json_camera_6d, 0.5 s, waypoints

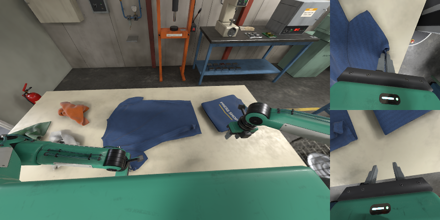R 363 144 596, 0 62 79, 100 -3 3, 45. L -201 330 613, 1 62 78, 5 78 -62, 4. Base. Head -3 52. Camera 1499, 0 -62 -78
{"right": {"position": [0.363, 0.144, 0.596], "rotation": [-0.044, -0.785, 0.618, 0.999, -0.035, 0.027], "gripper": 0.045}, "left": {"position": [-0.201, 0.330, 0.613], "rotation": [0.999, -0.043, 0.019, 0.046, 0.782, -0.622], "gripper": 0.004}, "base": [0.000, 0.000, 0.000], "head": [-0.050, 0.900]}

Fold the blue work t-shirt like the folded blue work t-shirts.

{"right": {"position": [0.362, 0.143, 0.595], "rotation": [-0.044, -0.785, 0.618, 0.999, -0.035, 0.027], "gripper": 0.045}, "left": {"position": [-0.201, 0.328, 0.617], "rotation": [0.999, -0.043, 0.021, 0.046, 0.778, -0.626], "gripper": 0.006}, "base": [0.000, 0.000, 0.000], "head": [-0.052, 0.899]}
